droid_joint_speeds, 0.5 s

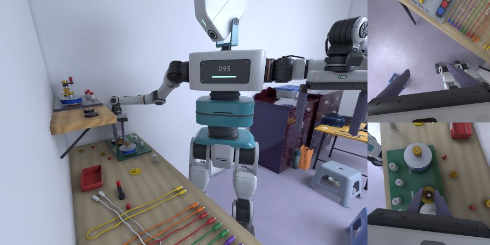R joints -48 34 78 66 77 -95 74, 19 -670 48, 35 21 -91, 52 -86 0, 37. L joints 99 72 -79 123 -76 105 -127, 349 311 319, 0 0 -100, 0 -100 0, 128. Torso joints 389. Base. Camera 935 51 515, -91 -27 -32, -28 96 -3

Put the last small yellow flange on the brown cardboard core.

[-0.05, -0.03, 0.06, 0.15, 0.03, -0.07, 0.10, 0.68, 0.00, 0.00, 0.00, 0.00, 0.00, 0.00, 0.00, 0.00, 0.000, 0.000, 0.000, 0.000]
